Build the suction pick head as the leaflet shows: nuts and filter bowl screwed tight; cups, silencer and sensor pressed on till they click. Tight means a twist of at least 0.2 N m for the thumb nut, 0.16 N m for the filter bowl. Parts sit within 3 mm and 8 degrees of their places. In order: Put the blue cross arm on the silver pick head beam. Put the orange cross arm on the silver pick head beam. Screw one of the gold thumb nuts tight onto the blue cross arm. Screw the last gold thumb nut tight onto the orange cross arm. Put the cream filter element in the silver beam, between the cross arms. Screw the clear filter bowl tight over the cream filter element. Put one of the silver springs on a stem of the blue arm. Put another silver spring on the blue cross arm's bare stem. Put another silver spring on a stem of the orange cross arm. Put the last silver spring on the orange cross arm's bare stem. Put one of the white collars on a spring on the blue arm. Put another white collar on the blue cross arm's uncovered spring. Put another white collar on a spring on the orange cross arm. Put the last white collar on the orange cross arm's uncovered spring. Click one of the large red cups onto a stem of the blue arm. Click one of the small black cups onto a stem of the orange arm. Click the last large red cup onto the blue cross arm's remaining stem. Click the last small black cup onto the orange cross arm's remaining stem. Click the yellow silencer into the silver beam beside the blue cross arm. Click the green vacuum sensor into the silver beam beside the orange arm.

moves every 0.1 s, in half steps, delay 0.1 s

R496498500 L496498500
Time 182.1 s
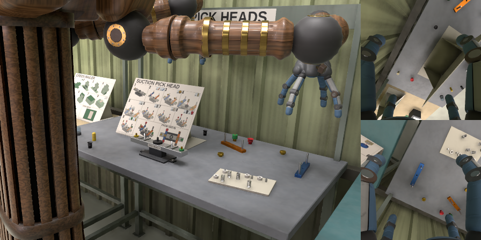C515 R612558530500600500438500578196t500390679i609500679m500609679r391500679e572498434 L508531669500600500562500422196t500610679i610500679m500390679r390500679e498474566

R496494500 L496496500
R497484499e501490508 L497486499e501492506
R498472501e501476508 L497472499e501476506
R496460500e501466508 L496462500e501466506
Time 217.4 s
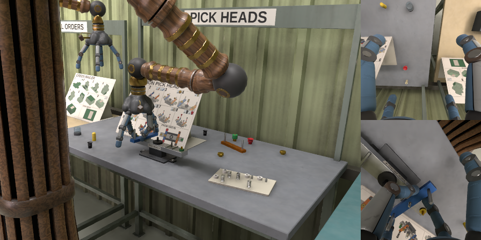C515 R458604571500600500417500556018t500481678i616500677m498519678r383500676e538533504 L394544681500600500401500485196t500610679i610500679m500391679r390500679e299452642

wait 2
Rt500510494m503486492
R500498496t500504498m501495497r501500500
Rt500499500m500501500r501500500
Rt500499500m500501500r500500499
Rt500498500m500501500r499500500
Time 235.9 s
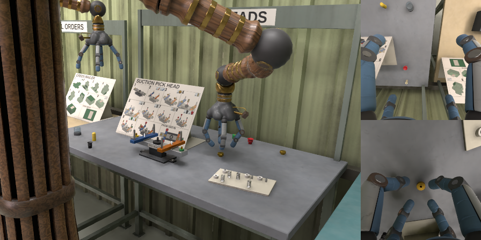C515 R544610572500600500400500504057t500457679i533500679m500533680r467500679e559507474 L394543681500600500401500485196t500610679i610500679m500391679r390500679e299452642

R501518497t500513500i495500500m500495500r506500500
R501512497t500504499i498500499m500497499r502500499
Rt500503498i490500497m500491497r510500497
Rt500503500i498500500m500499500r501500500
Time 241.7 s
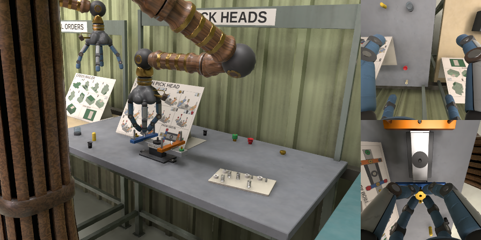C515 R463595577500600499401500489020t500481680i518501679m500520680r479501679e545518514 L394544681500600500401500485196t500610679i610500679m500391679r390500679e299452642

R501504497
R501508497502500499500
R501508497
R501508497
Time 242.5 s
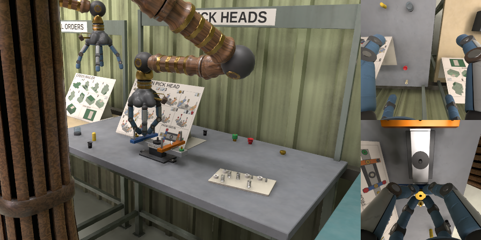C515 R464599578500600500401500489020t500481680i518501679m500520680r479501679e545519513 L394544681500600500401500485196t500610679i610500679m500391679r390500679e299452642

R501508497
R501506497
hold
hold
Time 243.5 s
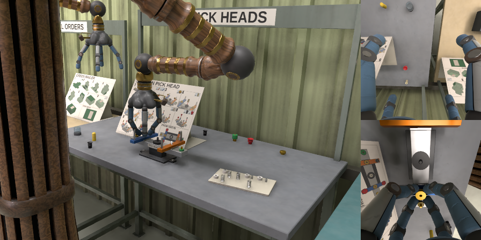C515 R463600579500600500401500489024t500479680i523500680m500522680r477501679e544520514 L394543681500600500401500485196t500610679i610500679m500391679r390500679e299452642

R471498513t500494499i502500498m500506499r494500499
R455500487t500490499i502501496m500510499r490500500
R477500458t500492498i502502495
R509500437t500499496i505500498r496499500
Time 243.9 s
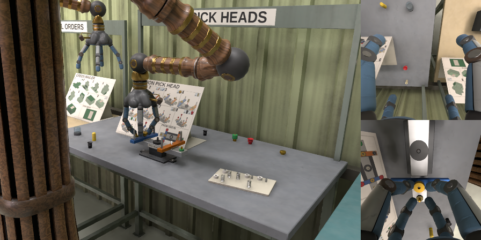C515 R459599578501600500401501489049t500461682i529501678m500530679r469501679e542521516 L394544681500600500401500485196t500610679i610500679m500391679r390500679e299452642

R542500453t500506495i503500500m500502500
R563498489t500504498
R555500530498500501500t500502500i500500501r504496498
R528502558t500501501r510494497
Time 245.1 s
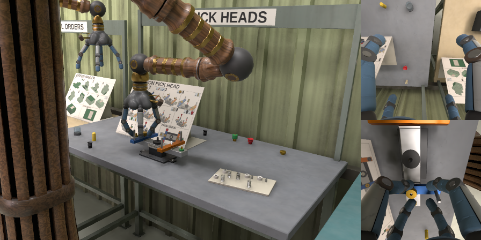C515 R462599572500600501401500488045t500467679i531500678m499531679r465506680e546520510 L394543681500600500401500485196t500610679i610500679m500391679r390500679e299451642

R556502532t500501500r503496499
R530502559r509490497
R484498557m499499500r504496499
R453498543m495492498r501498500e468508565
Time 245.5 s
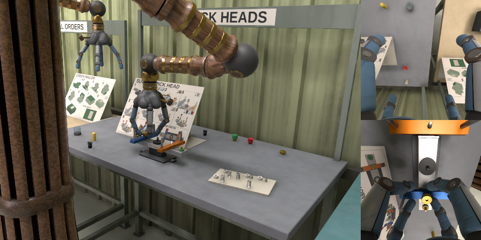C515 R467599582499600500401499488049t500468679i531500679m502537680r468500678e545518514 L394543681500600500401500485196t500610679i610500679m500391679r390500679e299452642

R441500500m497494498
R444498462i494505499m499498499r500501500
R473500440i490511498m499500500
R514500433i496504499
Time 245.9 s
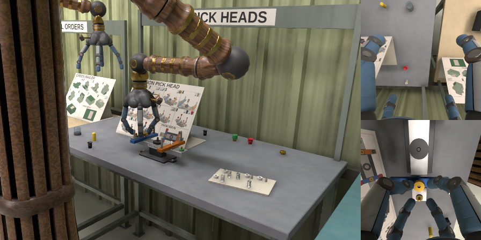C515 R459599578501600500401501488051t500461681i532499679m500531679r468500679e543521517 L394544681500600500401500485196t500610679i610500679m500391679r390500679e299452642

R542500453t500508497i499502499
R565498493t500506498i501500500
R556500532t500501500r503496499
R530500557r509490497
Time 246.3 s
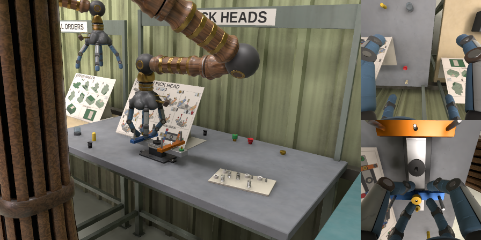C515 R468600575500600500401500488044t500469678i531501679m501532679r465502680e548517509 L393543681500600500401500485196t500610679i610500679m500391679r390500679e299452642

R485498559r504497499
R453500543m495493498r501499500
R441500500m496494498
R444498462i494505498m499498499
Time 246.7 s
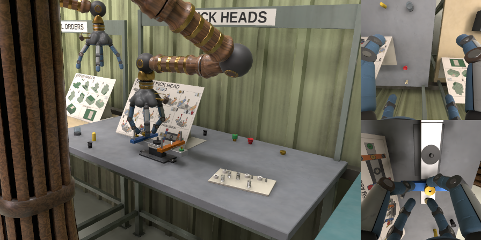C515 R461600583500600499401500488044t500469679i540491681m501532679r468500679e542519519 L394544681500600500401500485196t500610679i610500679m500391679r390500679e299452642

R473500440i489506497
R516498432i496503499
R544500452t500509497i499502500
R564498491
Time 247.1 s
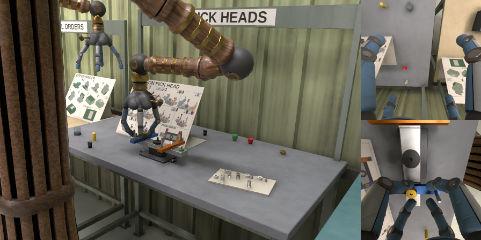C515 R462599572500600501401500488044t500468679i531500679m500531678r465505680e546519511 L394543681500600500401500485196t500610679i610500679m500391679r390500679e299452642

R554500533t500501499r504496499
R530502557t500499500r510490497
R486500557r504497498
R453500543m495493498r501499499
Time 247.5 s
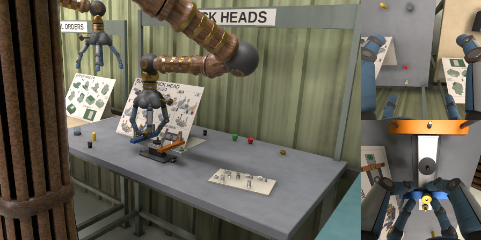C515 R467600582499600500401499488049t500468679i531500679m503537680r469499679e546517514 L394543681500600500401500485196t500610679i610500679m500391679r390500679e299452642

R439498501m496494498r499500500e471512543
R444498462i494505499m499498500
R476498441i489506497m499500500
R516500432i496502498
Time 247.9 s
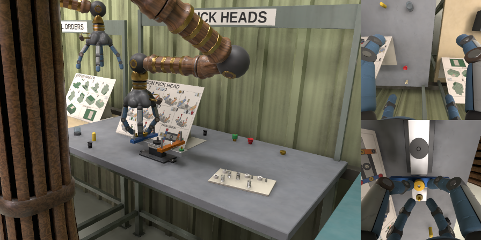C515 R458599578501600500401501488051t500461681i532499679m500531679r468500678e543520518 L394544681500600500401500485196t500610679i610500679m500391679r390500679e299452642

R544502452t500509497i499501499
R564498491t500506498i501501500
R556500532t500501500r504496500
R530502557r510492497
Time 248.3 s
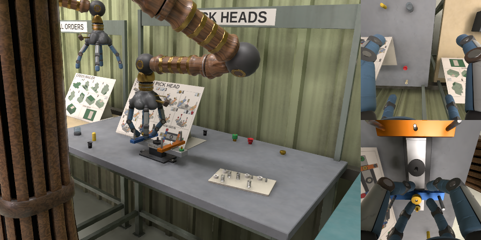C515 R468599575499600500401500488044t500469678i531500678m502533679r465502680e548516510 L393543681500600500401500485196t500610679i610500679m500391679r390500679e299452642

R484500557r504498499
R453498543m495493498
R441498500m496494498
R444498462i494505499m499498500
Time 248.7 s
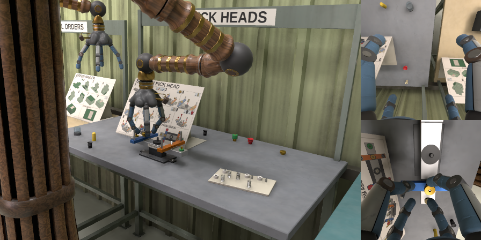C515 R461599583500600499401500488044t500469679i540490681m501532679r469500679e543518520 L394544681500600500401500485196t500610679i610500679m500391679r390500679e299452642

R472500438i489512498
R516500432i495504499
R544500452t500509497i499502500
R564498491t500506498i501499500
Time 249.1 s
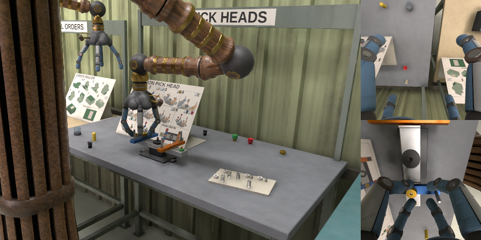C515 R462599572500600501401500488045t500468679i531501679m500531679r465505680e547518511 L393543681500600500401500485196t500610679i610500679m500391679r390500679e299452642

R556500532t500501499r503496499
R530502559r509494497
R484500557t500499500r504497498
R455498542m495493498r501499500
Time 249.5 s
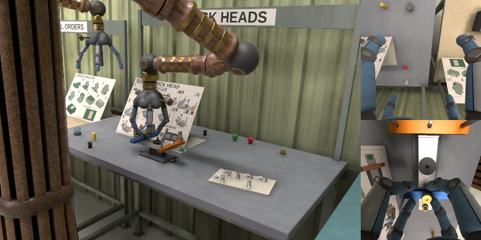C515 R467600582499600500401499488048t500469678i532500679m503536681r468501678e546517515 L394543681500600500401500485196t500610679i610500679m500391679r390500679e299452642

R441498500m496494498e470512542
R442498462i494505498m499499499
R475500439i489511497
R512500433i495504499
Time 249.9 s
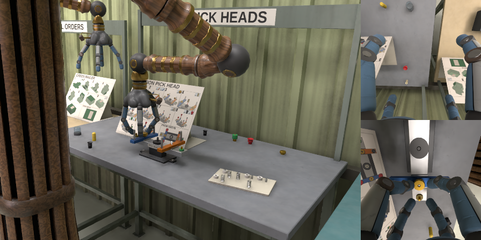C515 R458599578501600500401501488051t500461681i532499679m500531679r468500679e543519518 L394544681500600500401500485196t500610679i610500679m500391679r390500679e299452642

R525500472t500509498i499502500
R529498522t500507498
R519500529t500501500i501499500
R508500512
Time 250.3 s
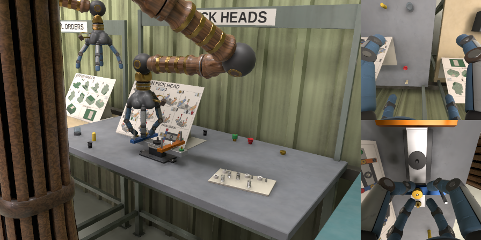C515 R463600578500600500401500489043t500470679i531501679m500532679r468500679e545517515 L394543681500600500401500485196t500610679i610500679m500391679r390500679e299452642

hold
hold
hold
hold
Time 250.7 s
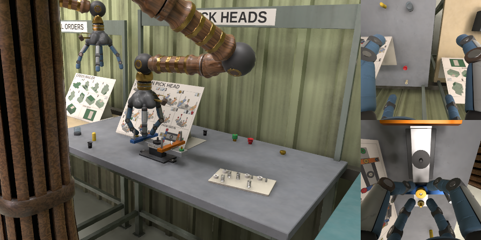C515 R463600578500600500401500489044t500469679i532500679m500532679r468500679e546517515 L394543681500600500401500485196t500610679i610500679m500391679r390500679e299452642

hold
R500500496
hold
hold
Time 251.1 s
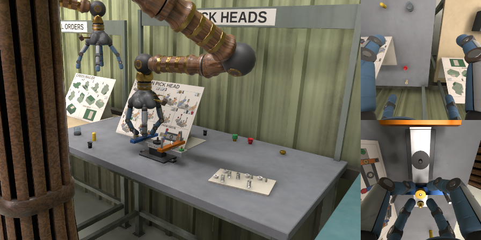C515 R463600578500600500401500489044t500469679i532500679m500532679r468500679e546517515 L394544681500600500401500485196t500610679i610500679m500391679r390500679e299452642

hold
R498498514
R493498527
R473500508
R459498481
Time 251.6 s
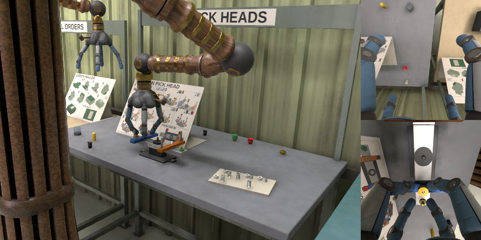C515 R462600581500600500401500489044t500469679i534499679m500532679r468500679e543518519 L394543681500600500401500485196t500610679i610500679m500391679r390500679e299452642

R480498454
R513500435
R542500453t500509497
R564498491t500506498
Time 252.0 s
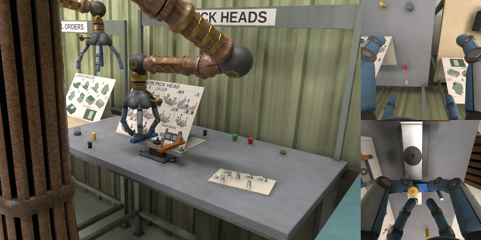C515 R460600572500600500401500488046t500467680i532500679m500532679r467501680e547518511 L394544681500600500401500485196t500610679i610500679m500391679r390500679e299452642

R556500532t500501499r504495498
R532502558t500499500r510489497
R484500557
R454500544m495494499r501499500
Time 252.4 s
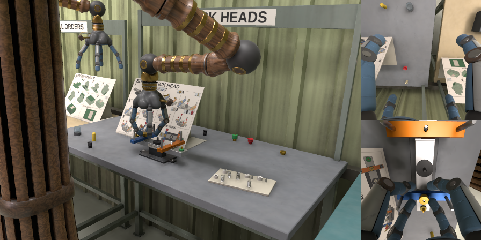C515 R468599580499600500401499488051t500469679i532500679m507539681r468500679e546516515 L394543681500600500401500485196t500610679i610500679m500391679r390500679e299452642

R441500500m496494498
R444498462i493505498e484514514
R475498439i489506497m499500500
R516498432i496502499
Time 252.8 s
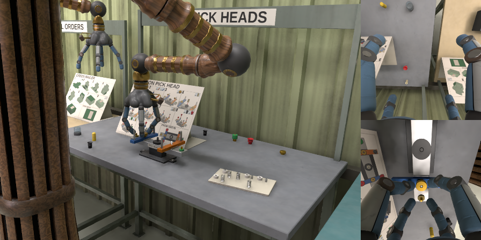C515 R458599580500600500401500488050t500462681i533499679m500531678r469500679e543518519 L394544681500600500401500485196t500610679i610500679m500391679r390500679e299452642

R544500452t500510497i500501500
R564500491t500506498
R556500532t500501500r504496499
R532502558r509489497
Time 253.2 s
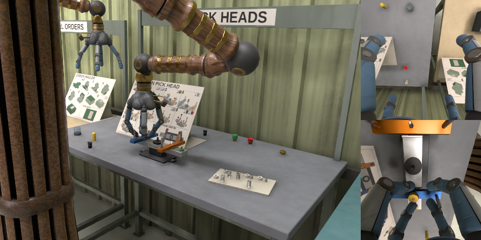C515 R467599574500600501401500488043t500469678i531500679m500532679r461507681e549515511 L393543681500600500401500485196t500610679i610500679m500391679r390500679e299452642

R486500557r505496498
R453500543m495493498r501499500
R438498499m496493498
R443498460i494505499m499498500
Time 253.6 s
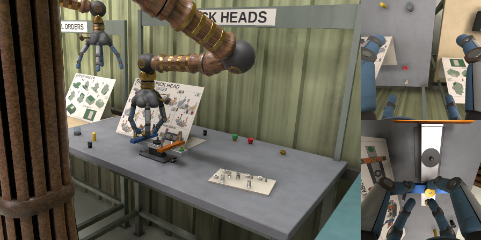C515 R463600584500600499401500488045t500469679i540492681m501533679r468499679e543517520 L394544681500600500401500485196t500610679i610500679m500391679r390500679e299452642

R477498438i489506497m499500500
R513500435i496502499
R525500472t500509497i499501500
R529498522t500507497
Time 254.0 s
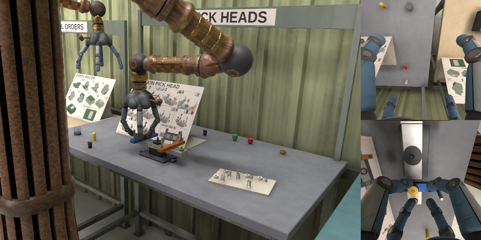C515 R460600573500600500401500488046t500466680i531500679m500532679r468500679e546517514 L394544681500600500401500485196t500610679i610500679m500391679r390500679e299452642

R519504529t500501499i501500500
R508506512500496500500
R500504500500472500500
R500500496500448500500
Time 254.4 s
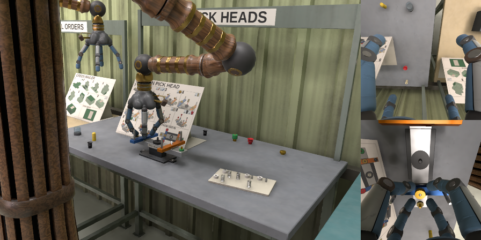C515 R463600578500600500401500484044t500469678i532500679m500532679r468500679e546515517 L394544681500600500401500485196t500610679i610500679m500391679r390500679e299452642

R500498496500438500500
R502498495502440499500e509452531
R501498497500464500500
hold
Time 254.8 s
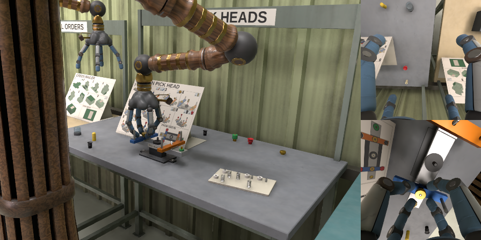C515 R463600578500600500417500444044t500469678i532500679m500532679r468500679e548506523 L394543681500600500401500485196t500610679i610500679m500391679r390500679e299452642

hold
hold
Rt500502501i497500500m500497500r503500500
Rt500504501i495500500m500495500r506500500
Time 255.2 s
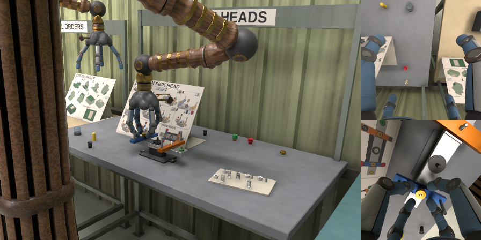C515 R463600578500600500418500443043t500469679i531500679m500531679r469500679e548506523 L394544681500600500401500485196t500610679i610500679m500391679r390500679e299452642

Rt500504500m500495500
Rt500506500i495500500m500495500r506500500
Rt500506500i495500500m500495500r506500500
Rt500505500i495500500m500495500r506500500
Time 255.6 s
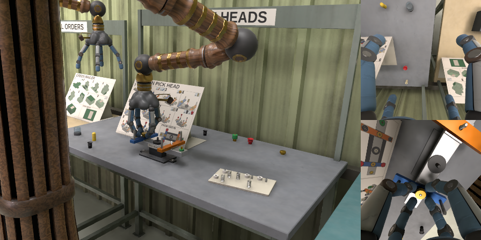C515 R463600578500600500418500443031t500475679i526500679m500526679r475500679e548506523 L394544681500600500401500485196t500610679i610500679m500391679r390500679e299452642

Rt500506500i495500500m500494500r506500500
Rt500506500i495500500m500494500r506500500
Rt500500499i495500500m500494500r502500500
Rt500503498i498500499m500498499r504500498
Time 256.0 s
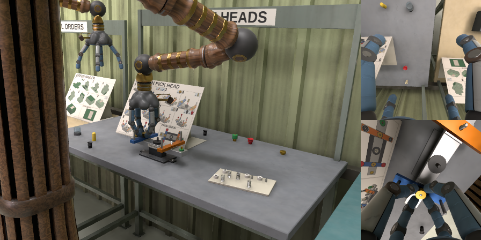C515 R463600578500600500418500443023t500478680i522500680m500521680r479500681e548506523 L394544681500600500401500485196t500610679i610500679m500391679r390500679e299452642

Rt500509495i490500494m500490494r512500493
Rt500515493i483500490m500483490r520500489
R500500496502504499500t500518491i478500487m500478487r524500486
R500498496502526499500
R500498496500550500500t500516491r523499486
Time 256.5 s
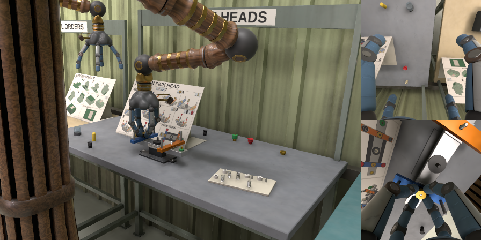C515 R463601578500600500416501446020t500480679i520501678m500519679r481501679e548508521 L394544681500600500401500485196t500610679i610500679m500391679r390500679e299452642

R500498496501560502500r523498486
R500498496500562500500m498479487r523496486
R500498496500562500500
R500498496500564500500i479505488m494479488r522493487
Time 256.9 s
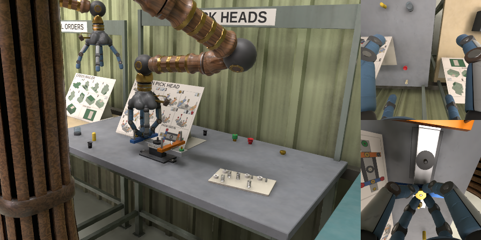C515 R463601578500600500401500488019t500480679i520497678m503519678r482504679e545518515 L394543681500600500401500485196t500610679i610500679m500391679r390500679e299452642

R500498496500564500500
R499498494500558500500i479507488m492480488r521491487
R499498494500536500500
R500498496500514500500i480509488r522489487
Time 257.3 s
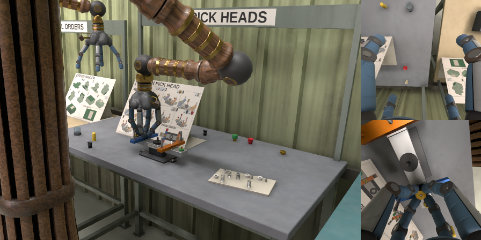C515 R463601578500600500405500531019t500480679i519496678m504519678r482504679e542526509 L394544681500600500401500485196t500610679i610500679m500391679r390500679e299452642

Rm491479488r522488487
hold
Rt500512494i485507492m493484491r517496491
R498496496t500504498i495503497m497494497r506497497
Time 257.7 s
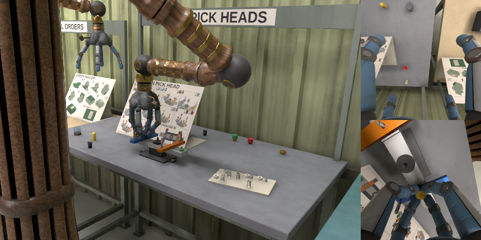C515 R463601578500600500406500533020t500480679i520496678m504519678r481505679e542526509 L394544681500600500401500485196t500610679i610500679m500391679r390500679e299452642

Rt500499500i501500500m500501500r499500500
Rt500499500i501500500m500501500
R500496496t500499500i502500500m500502500r499500500
Rt500498499i502500499m500502499r498499499
R501498497500496500500t500496499i505501500m499505500r495498499
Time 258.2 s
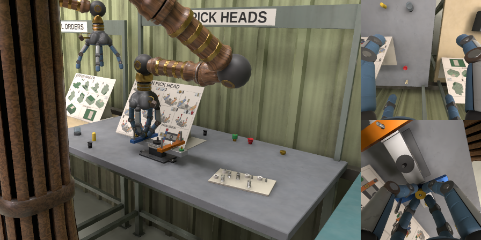C515 R463600578500600500406500534025t500477680i522496678m504521679r478505680e542526509 L394544681500600500401500485196t500610679i610500679m500391679r390500679e299452642

R501500497500466500500t500496499i504502500m497505500r494496499
R501500497500432500500i503503501r495496500
R501498497500420500500t500499500m497502500r498497500
R499498498500418500500e521436543
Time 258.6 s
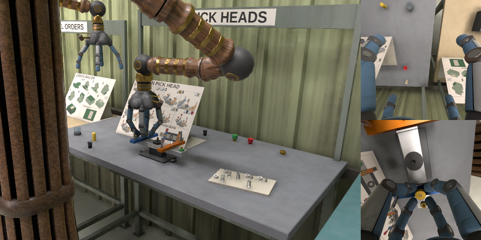C515 R463600578500600500400500492033t500473679i525499678m501526678r473501679e545517515 L394544681500600500401500485196t500610679i610500679m500391679r390500679e299452642

R499500498500418500500i501501500
R501498497501424502500r501500500
R501498497501454502500
R500498496
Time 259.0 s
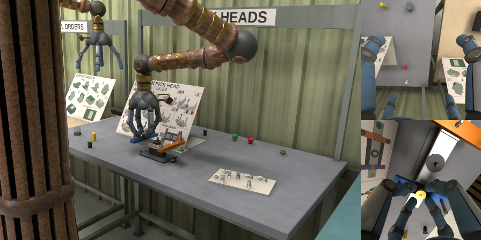C515 R463600578500600500418500443033t500473679i526499678m500526678r474500679e548506522 L394544681500600500401500485196t500610679i610500679m500391679r390500679e299452642

hold
R501498497500500500500
hold
Rt500502500i498500500m500498500r502500500
Rt500505500i496500500m500496500r504500500
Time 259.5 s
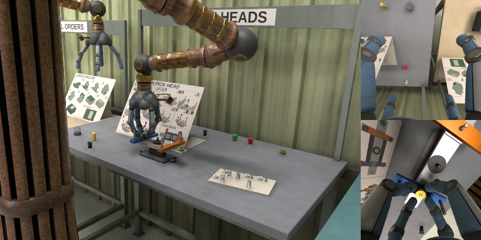C515 R463600578500600500418500442033t500474679i526500679m500526678r474500679e548506522 L394544681500600500401500485196t500610679i610500679m500391679r390500679e299452642

Rr505500500
R500500496t500505500i496501500m500496500r505500500
Rt500505500i495501500m500496500r505500500
Rt500499500m500496500r501500500
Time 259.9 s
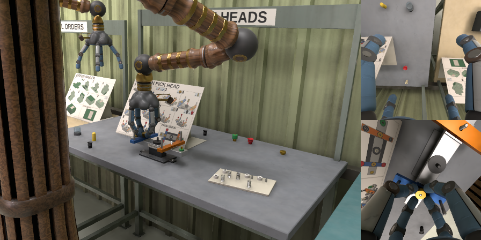C515 R463600578500600500418500442024t500478679i522500679m500522679r478500679e548506522 L394544681500600500401500485196t500610679i610500679m500391679r390500679e299452642

Ri498500500m500495500
Rt500507496i493500496m500493496r509500495
Rt500514494i485500492m500486492r517500491
Rt500518491i479500487m500480487r524500487
R499498498500504500500
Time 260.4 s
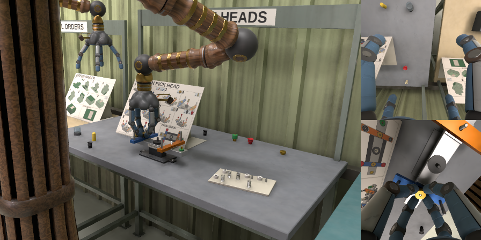C515 R463600578500600500418500443020t500480679i520501678m500519678r480500679e548506522 L394544681500600500401500485196t500610679i610500679m500391679r390500679e299452642

R498498496500528500500i480499488
R498498496500552500500r522500487
R500498496500558500500m498481488
R500498496500558500500i480502488m496481489r520497488
